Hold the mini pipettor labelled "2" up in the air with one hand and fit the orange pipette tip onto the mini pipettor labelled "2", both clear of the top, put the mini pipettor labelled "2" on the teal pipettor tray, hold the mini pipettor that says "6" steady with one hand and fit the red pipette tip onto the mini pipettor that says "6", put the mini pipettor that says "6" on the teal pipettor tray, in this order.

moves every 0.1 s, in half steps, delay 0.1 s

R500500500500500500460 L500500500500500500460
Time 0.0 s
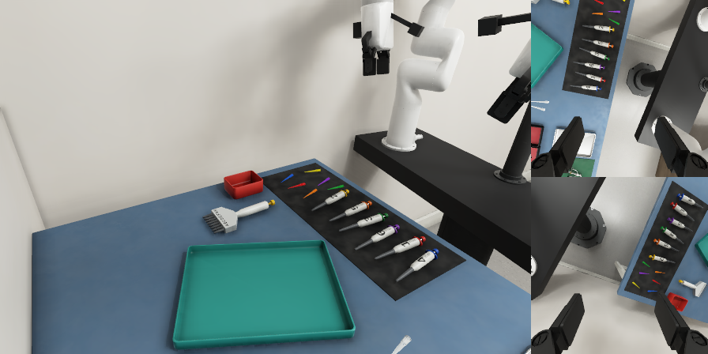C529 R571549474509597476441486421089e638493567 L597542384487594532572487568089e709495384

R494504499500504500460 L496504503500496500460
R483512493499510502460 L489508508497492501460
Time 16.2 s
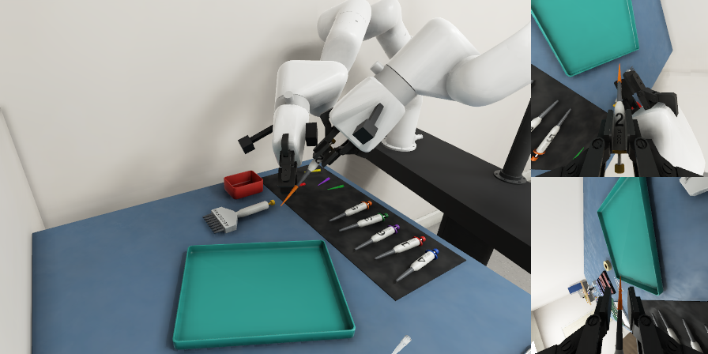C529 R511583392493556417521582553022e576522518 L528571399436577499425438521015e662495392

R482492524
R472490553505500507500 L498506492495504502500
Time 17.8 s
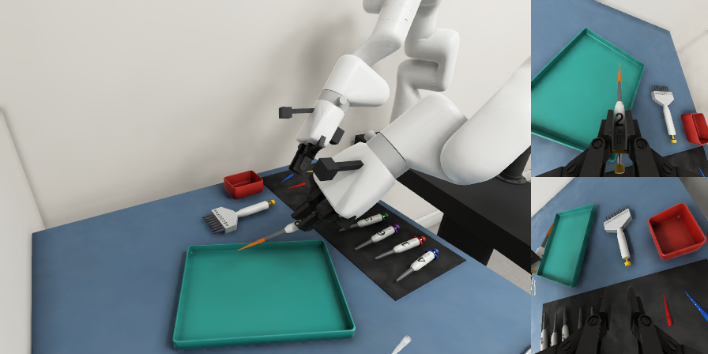C529 R521595433450573453470537588022e608501518 L516591370426567492462468587015e642506384

R531524556530498537500 L480536450465530506500
R530524553530498537500 L479536447465530506500
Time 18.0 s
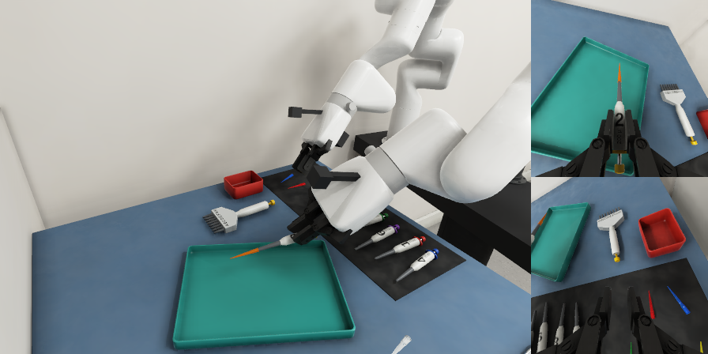C529 R524597438443571458465525590022e616501514 L514595366424564492472478593015e638510385

R528522552528498536500 L477534443467528507500
R522518547524498532500 L481536453472526505500
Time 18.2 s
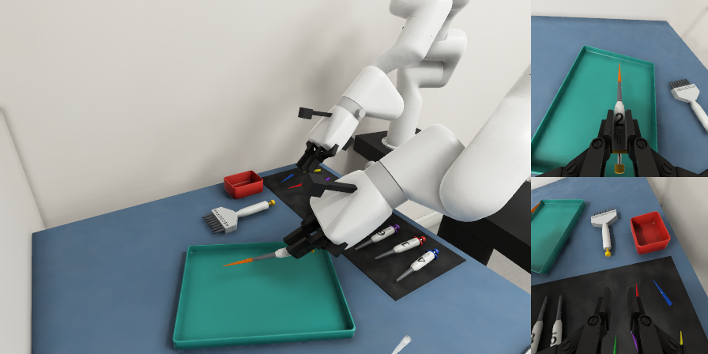C529 R527599443436567464462513592022e624503509 L512598360422562492481488597015e634514384

R518514538518498526500 L483530461476520505500
R511508522511500518500 L488514473484514505500
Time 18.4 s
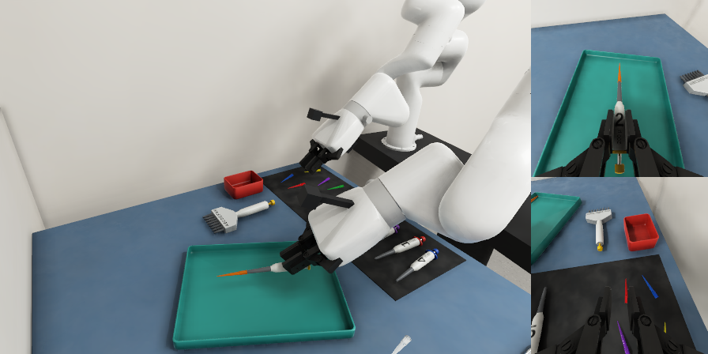C529 R529600447430563467461504592022e628505506 L511601357421560493488496599015e630518383

R508508511 L494510483490508501500
L498504492
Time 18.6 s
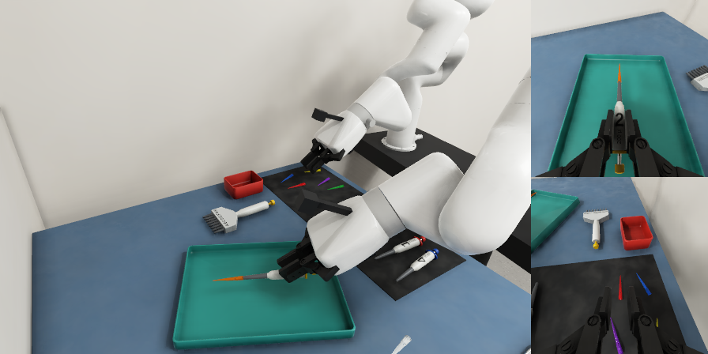C529 R530601448428562468460501592022e631506505 L510602355420560494492500600015e629520383

hold
R500500500502500501500
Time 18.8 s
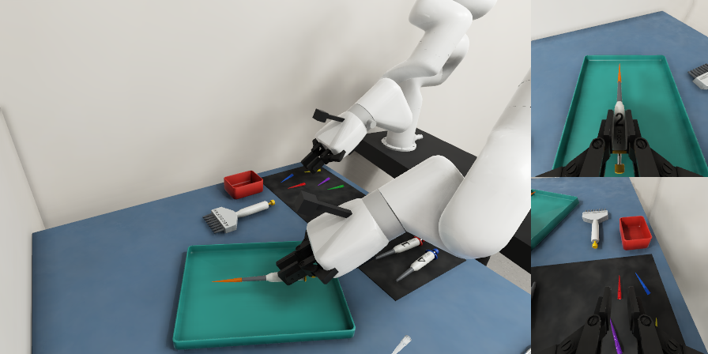C529 R530601448428562469461501592022e631507504 L510602354420560493492500600015e629520382

hold
hold
